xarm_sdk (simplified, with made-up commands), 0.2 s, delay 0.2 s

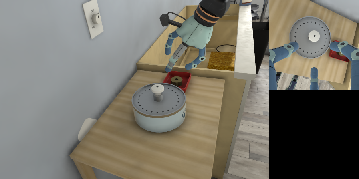R 402 0 1088, 50 0 -86, -2 -100 -1, 72, tips 0 -44 146, 38 22 147, -38 22 147. Base. Camera 186 500 1373, 51 -65 -57, -83 -54 -13
arm.set_servo_cartesian([401.6, 0.4, 1087.9, -179.3, -30.2, -1.4])
arm.set_gripper_position(430)
arm.move_thumb(0.0, -43.8, 146.4)
arm.move_index(37.9, 22.2, 146.7)
arm.move_middle(-38.2, 22.1, 146.9)
base.move(0.0, 0.0, 0.0)

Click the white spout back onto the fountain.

finish()
